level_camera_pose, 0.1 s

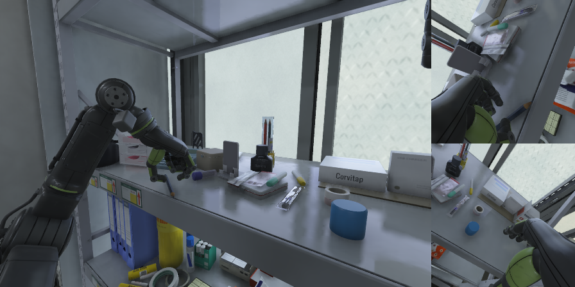R 162 -56 129, 0 100 0, 62 0 79, 96, tips 15 -12 123, 21 106 124, 4 106 125, -13 107 122, -28 104 102. L -105 154 441, -7 98 19, -93 0 -36, 11, tips 17 -28 106, 18 -66 108, 6 -43 75, -10 -40 67, -21 -39 60. Camera 1495, 0 14 99, 100 0 0
R541486282500600500562500579096t500500500i500500500m500500500r500500500l500500500 L474538360493598519407500464011t500500500i500500500m500500500r500500500l500500500

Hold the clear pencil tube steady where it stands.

R540486282500600500562500579096 L473540360493598519407500464011t501500500r500499500
